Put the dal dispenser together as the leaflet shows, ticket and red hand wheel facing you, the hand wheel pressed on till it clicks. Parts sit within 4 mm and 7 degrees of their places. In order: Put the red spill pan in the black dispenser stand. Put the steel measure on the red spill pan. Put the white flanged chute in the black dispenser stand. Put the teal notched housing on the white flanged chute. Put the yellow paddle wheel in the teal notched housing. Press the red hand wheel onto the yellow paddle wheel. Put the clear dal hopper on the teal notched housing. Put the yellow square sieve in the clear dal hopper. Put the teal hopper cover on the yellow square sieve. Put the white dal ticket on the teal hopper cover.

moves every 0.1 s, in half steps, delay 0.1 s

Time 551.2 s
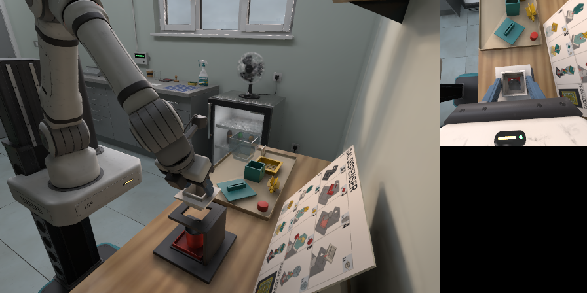C525 R489582361525585546588500453054e415480384

R500500498
hold
hold
hold
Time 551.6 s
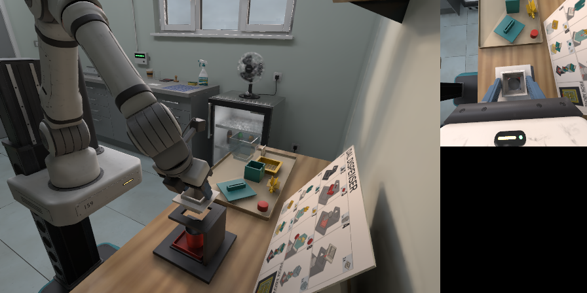C525 R489583360525585546588500453054e416480383

R500512498
R500524496
R500530496502502502500
R498530500
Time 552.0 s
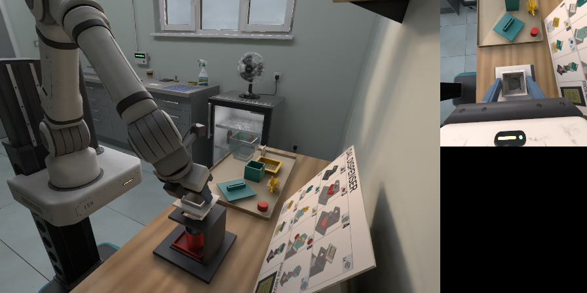C525 R489587360525585546588500453054e417481382

R498526500
R500520500
R500516500
R500514500
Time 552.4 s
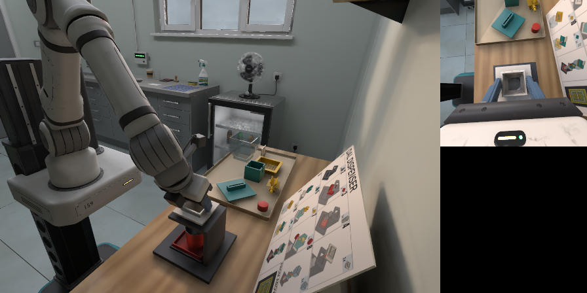C525 R489592360525585547588501452054e419483380

R500508500
hold
hold
R500502500500500500510
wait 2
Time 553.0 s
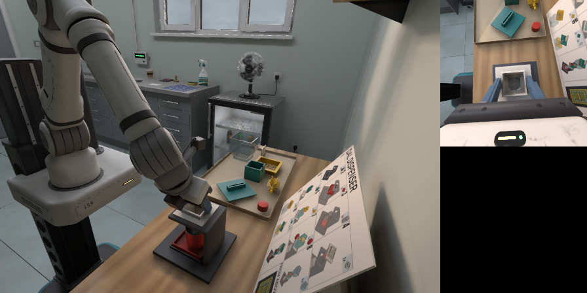C525 R489593360525585547588500452054e420484379

hold
R500490500
R500472500
R510458517496494498500
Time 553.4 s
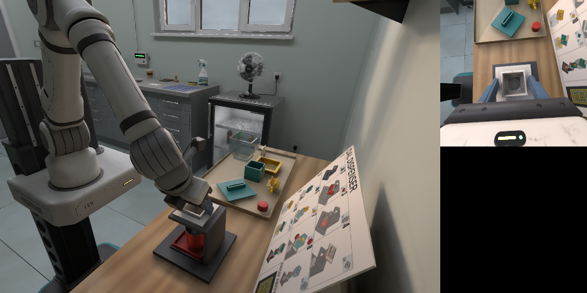C525 R489592360525585547588501452064e419483380

R527456547491486495500
R546466578483474492503
R558480597477460489500
R561492605471450487505
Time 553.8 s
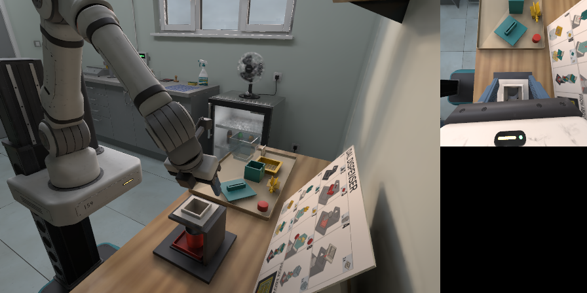C525 R496584371522588542594492466065e419480390

R562498608471448487500
R562502608471446489500
R563508606471444491500
R563512606473442493504
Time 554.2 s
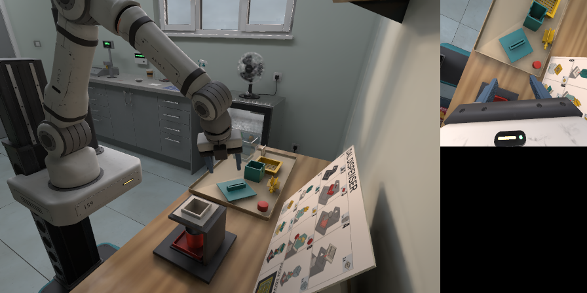C525 R508584392516594531598482503069e423480399

R563514606474442495500
R563518606476442497500
R561522605476442499500
R561528603478442502504
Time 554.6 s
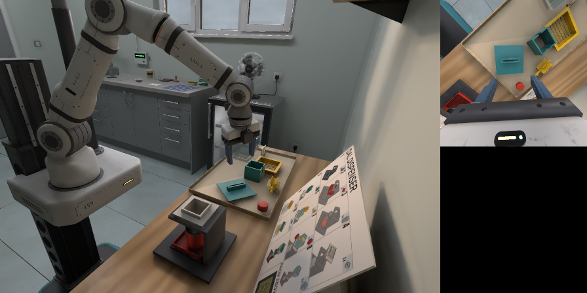C525 R522587415509598517586484548073e435485410

R561534603481444504500
R556542595483452504500
R547550582488462503500
R535550562492474501500
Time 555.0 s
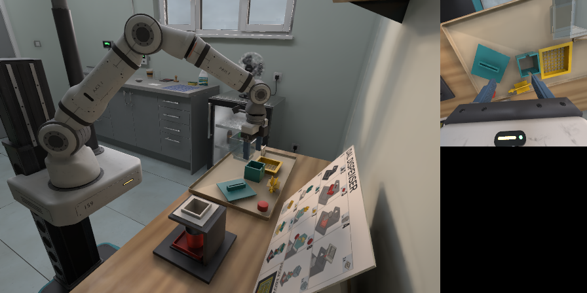C525 R535594437501600503559496581077e450498423

R520546536
R508532515500498500500
hold
R500502500
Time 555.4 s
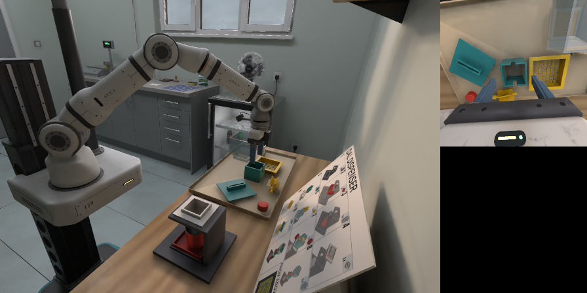C525 R540604446500600500549500587077e457507429

hold
hold
R502512500
R502528500
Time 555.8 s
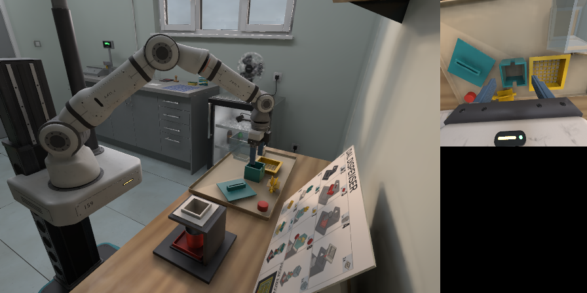C525 R540605446500600500549500587077e457507429

R500538500500498500500
R500540498
R500536500
R500528500
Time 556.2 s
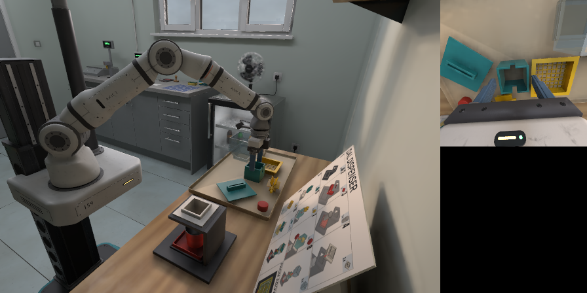C525 R541613446500600500548500587077e459510430

R500514500
hold
hold
R500500500500500500460
R500500500500500500460
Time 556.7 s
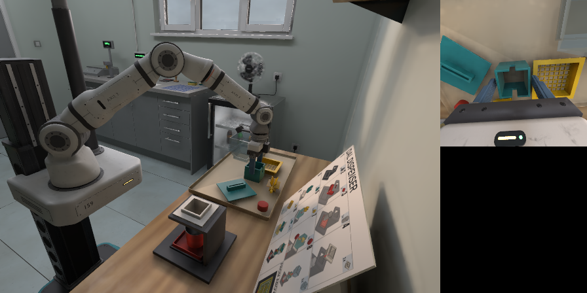C525 R541616446500600500548500587077e460512430

R500500500500500500460
R500498500500500500460
R500498500500500500490
R500498500500500500490
R498500500500500500490
hold
